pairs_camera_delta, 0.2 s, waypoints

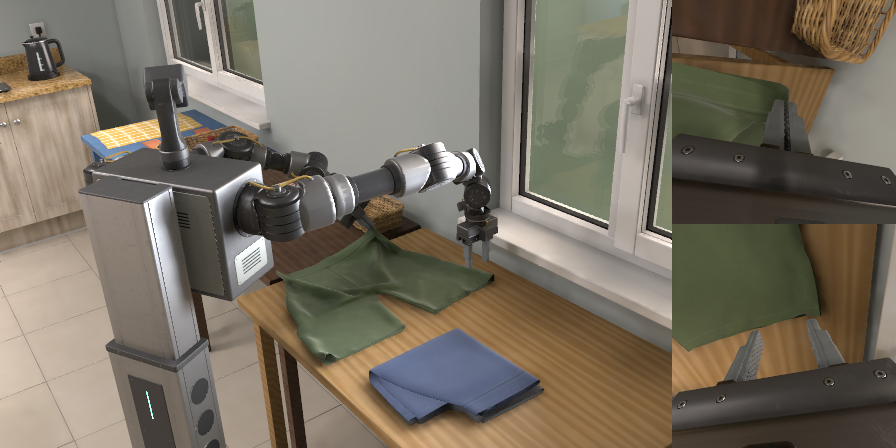R 392 100 2032, 8 90 43, 83 -30 47, 52. L 102 3 2270, 58 52 63, 61 -79 10, 3. Base. Camera 1836, -8 -90 -43

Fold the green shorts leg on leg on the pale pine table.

R: position x=+6 y=+0 z=+6 rotation rx=+1.0 ry=+0.5 rz=-1.1 grip=-6 | L: position x=+0 y=+0 z=+0 grip=-3 | base forward=+0 left=+0 turn_left=+0.0
